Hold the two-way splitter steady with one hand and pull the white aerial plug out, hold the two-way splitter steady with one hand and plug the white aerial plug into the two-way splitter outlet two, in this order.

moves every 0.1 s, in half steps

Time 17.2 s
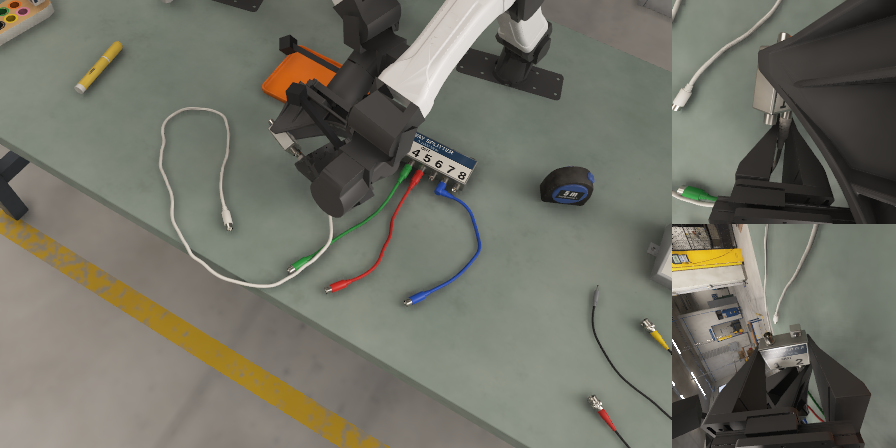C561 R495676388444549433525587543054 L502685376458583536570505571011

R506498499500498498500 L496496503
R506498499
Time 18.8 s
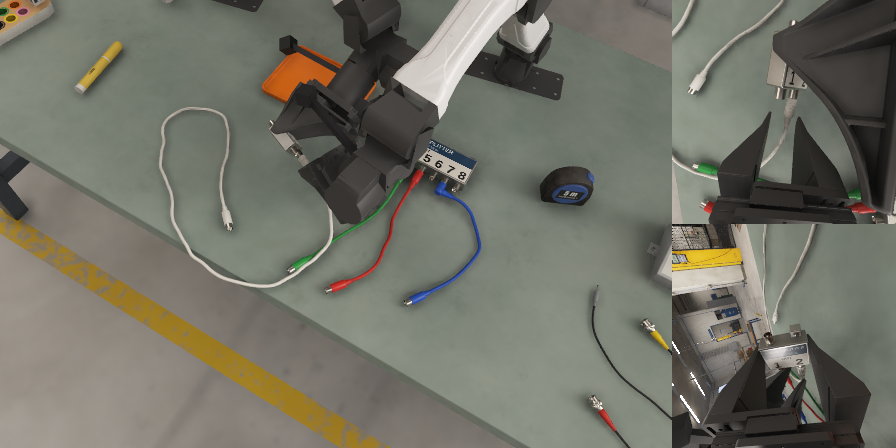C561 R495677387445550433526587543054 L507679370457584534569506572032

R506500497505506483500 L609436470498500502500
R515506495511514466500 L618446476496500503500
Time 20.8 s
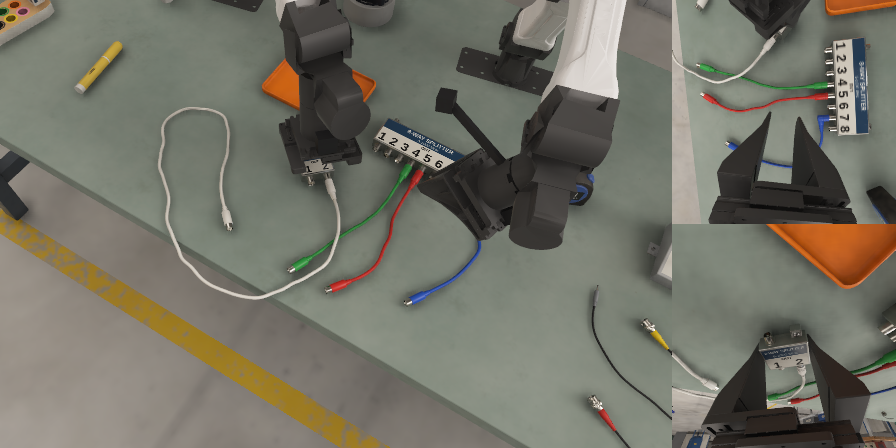C561 R510690383509596472596499529054 L546665357452584525564514576032

hold
hold
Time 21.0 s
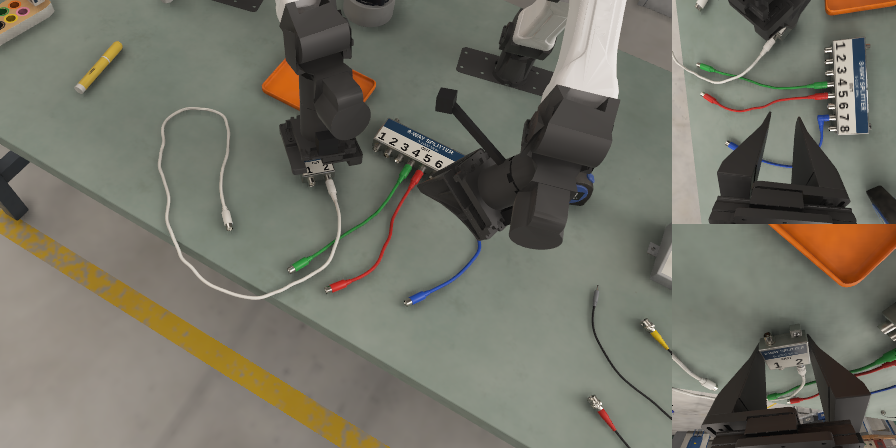C561 R510690383509595472596499529054 L546665357452584525564514576032

R506502497498502498518
hold
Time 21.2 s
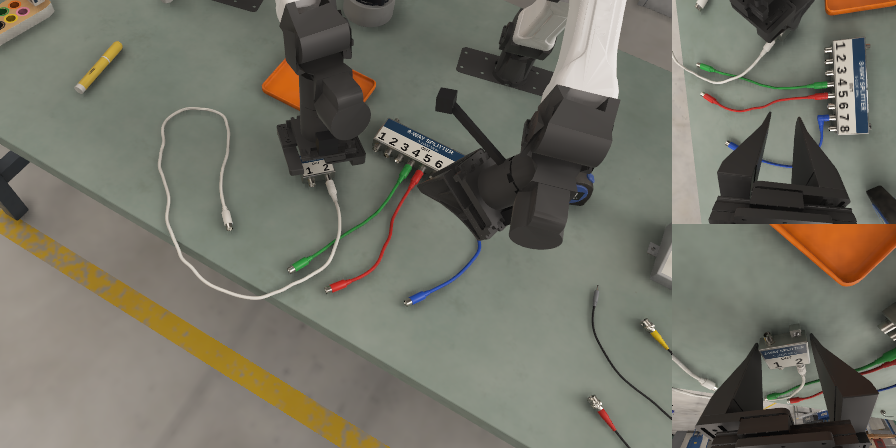C561 R510690383510595472596499529072 L546665357452584525564514576032

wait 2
R504498497
R501486496
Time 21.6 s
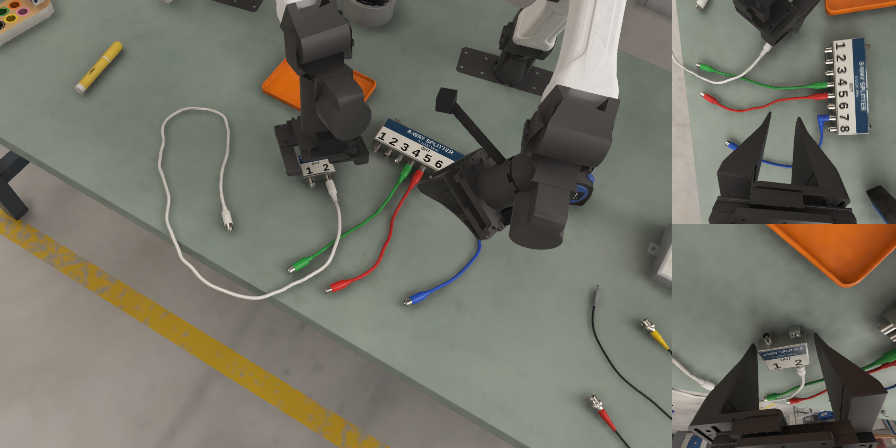C561 R510690383510595471596499529072 L546665357452584525564514576032

R501470496
R500442502
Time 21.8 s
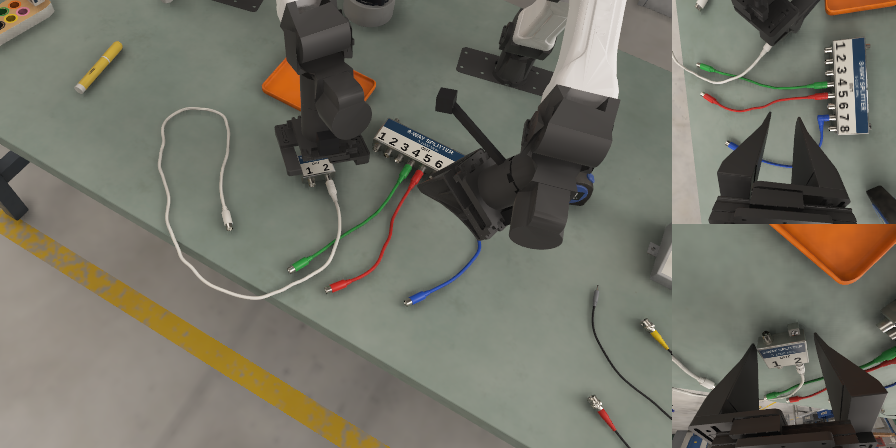C561 R511689382510595470596499529072 L546664357452584525564514576032

R498420512502500500500
R493406521
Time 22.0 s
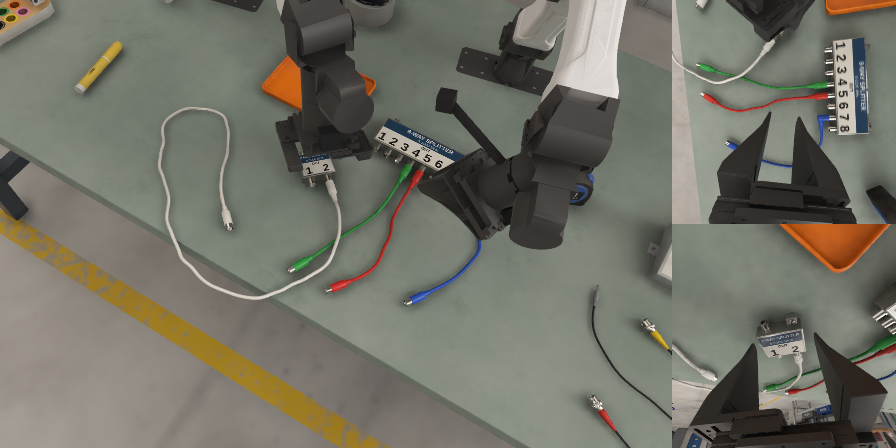C561 R511684381511594469596499529072 L546664357452584525564514576032

R488402526
R487420531
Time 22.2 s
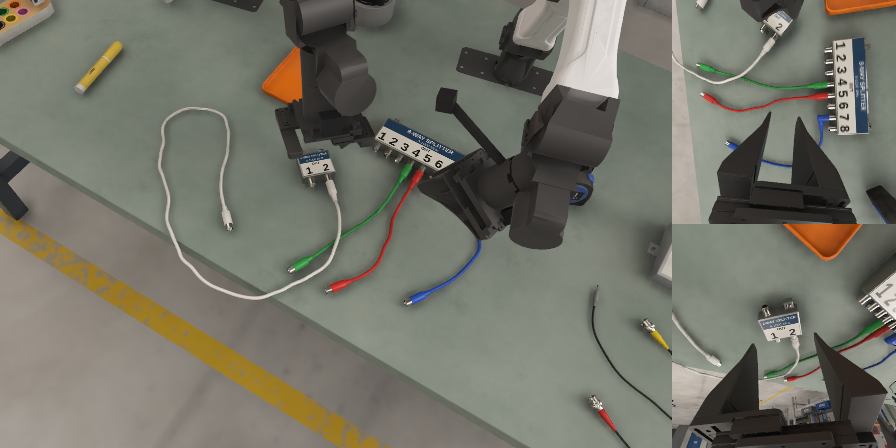C561 R511676381512594468596498529072 L546664357452584525564514576032

R487442533
R488466528
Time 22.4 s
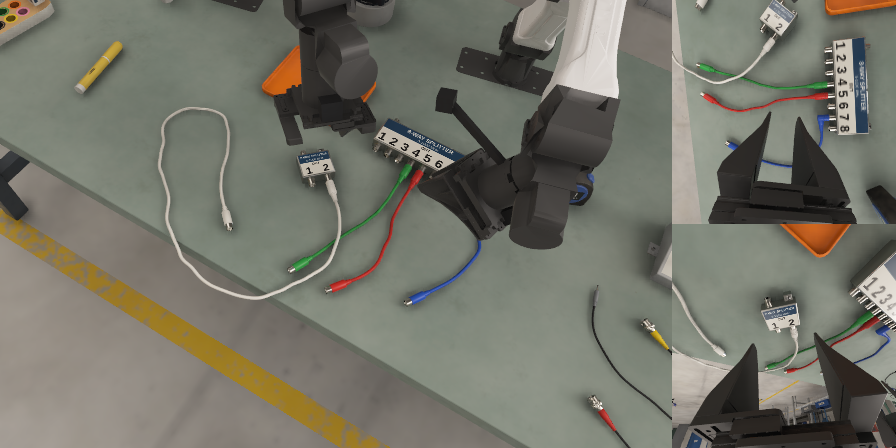C561 R511671383511594468596498529072 L546664357452584525564514576032

hold
hold
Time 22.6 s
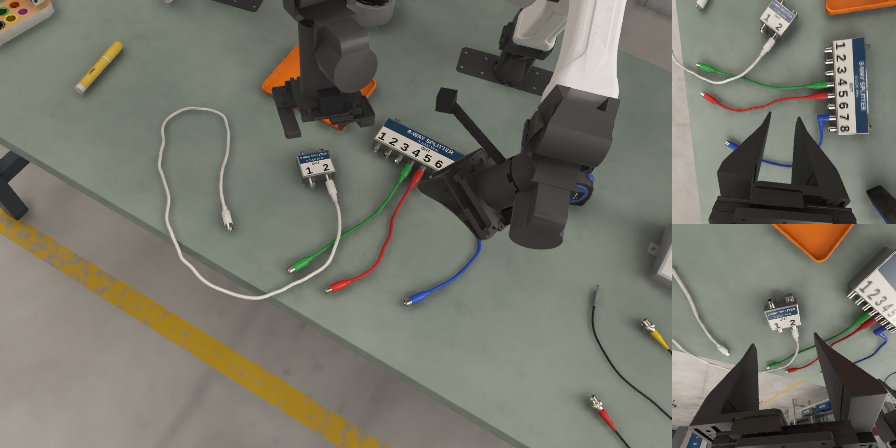C561 R510669384511595470596499529072 L546664357452584525564514576032

hold
hold
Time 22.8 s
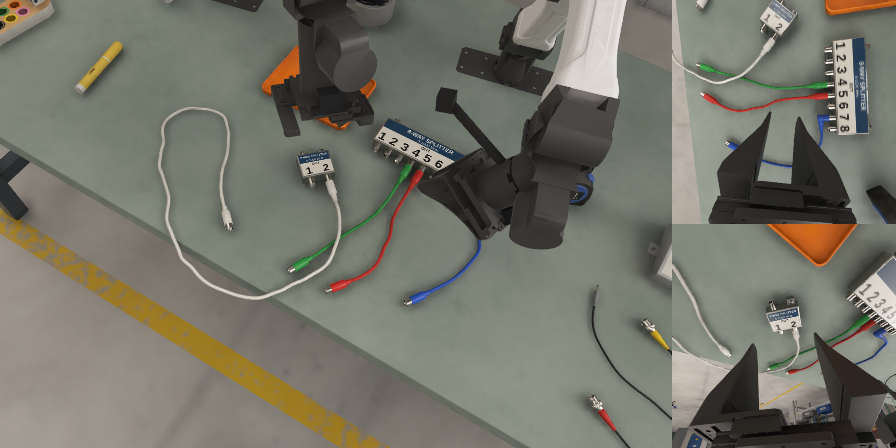C561 R510669385510595471596499529072 L546664357452584525564514576032

hold
hold
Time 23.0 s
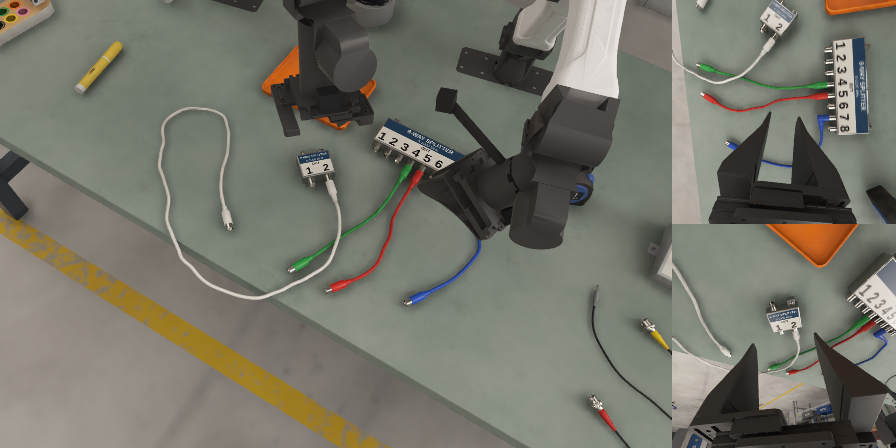C561 R509669385510595471596499529072 L546664357452584525564514576032

hold
hold
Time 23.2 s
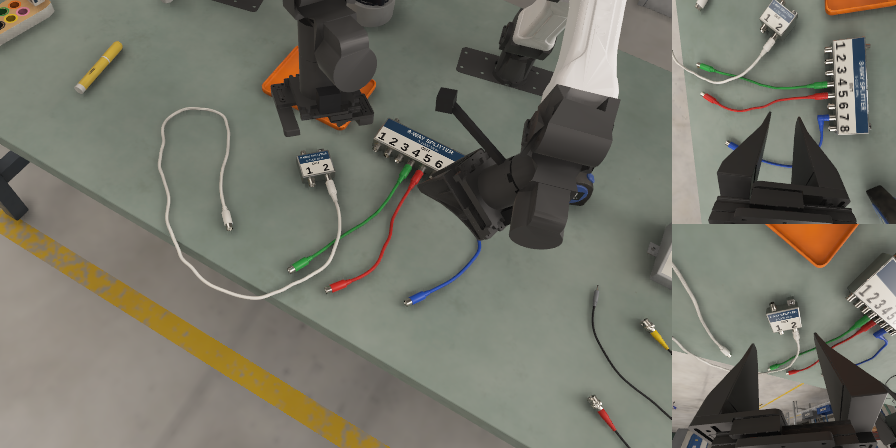C561 R509669385510595471596499529072 L546664357452584525564514576032

hold
hold
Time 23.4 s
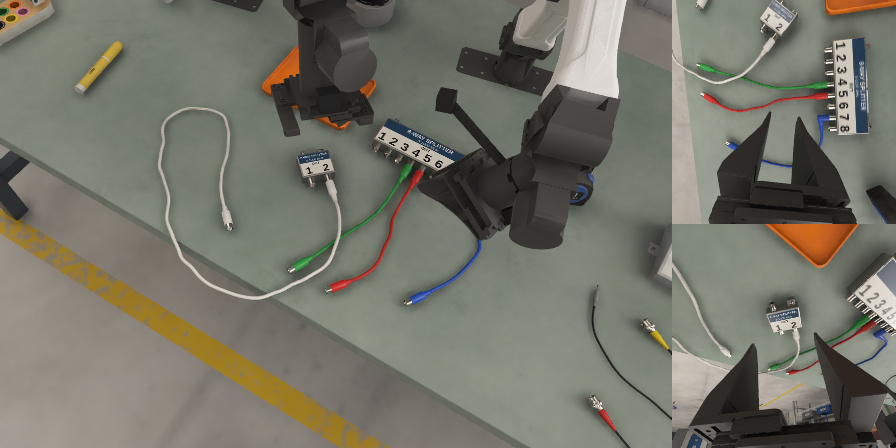C561 R509669385510595471596499529072 L546664357452584525564514576032

hold
hold
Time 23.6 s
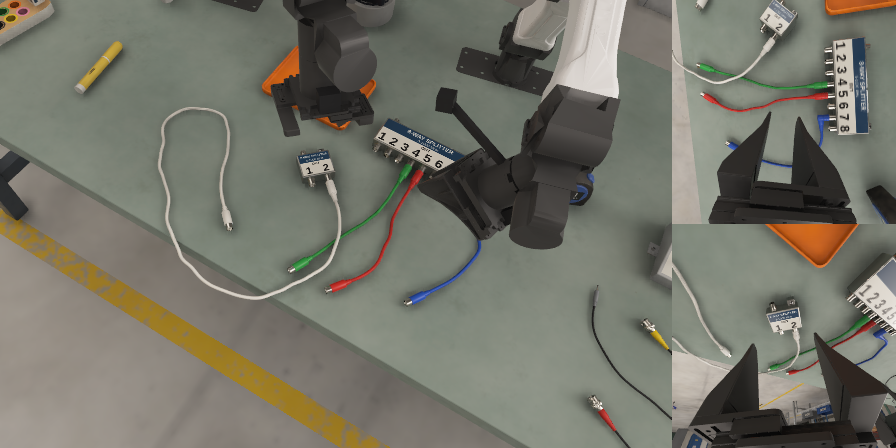C561 R509669385510595471596499529072 L546664357452584525564514576032

done
